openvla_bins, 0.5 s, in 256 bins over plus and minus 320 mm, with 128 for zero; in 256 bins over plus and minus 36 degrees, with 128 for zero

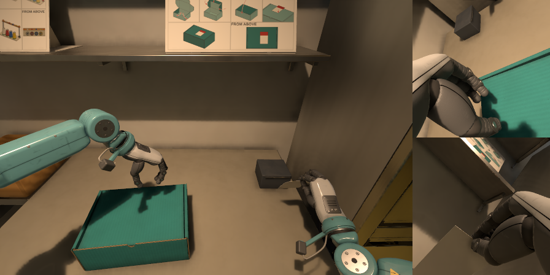R 284 131 569, 2 -9 100, 1 -100 -9, 0, tips 15 47 121, 20 54 125, 4 56 125. L -168 130 574, -13 86 50, -85 16 -49, 36, tips 15 -21 124, 21 -73 125, 4 -73 126. Base. Head 0 32. Camera 616, 0 -85 -52

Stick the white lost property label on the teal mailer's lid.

128 128 128 128 128 128 1 128 128 128 128 128 128 128 128 128 128 128 128 128 128 128 96 128 128 128 128 128 128 128 128 128 123 165 143 128 128
